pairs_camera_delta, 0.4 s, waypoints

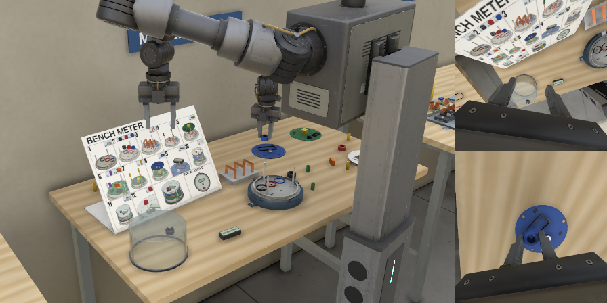R 148 -64 2057, -1 90 44, 93 18 -33, 30. L -192 -79 1485, -1 90 43, 100 -1 4, 60. Base. Camera 893, 1 -90 -43

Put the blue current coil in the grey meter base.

R: position x=+15 y=+56 z=-141 rotation rx=-0.4 ry=+0.0 rz=-0.2 grip=-30 | L: position x=+0 y=+0 z=+0 | base forward=+0 left=+0 turn_left=+0.0
